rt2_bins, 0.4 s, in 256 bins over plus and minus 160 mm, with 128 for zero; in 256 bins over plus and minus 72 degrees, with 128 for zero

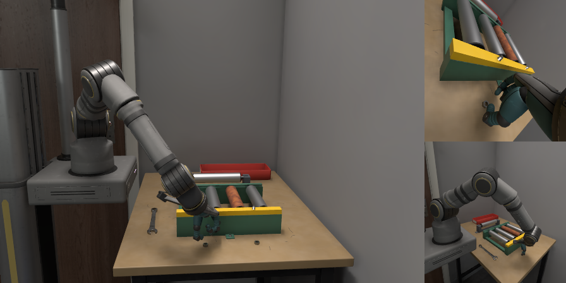R 409 -254 23, 0 0 -100, 78 63 0, 13, tips 14 21 91, 14 58 92, 5 37 62. Base. Camera 343 -1092 465, 9 97 -21, 100 -9 1

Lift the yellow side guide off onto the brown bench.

0 131 131 181 130 127 115 213 128 128 128 128 128 128 128 128 128 128 128 128
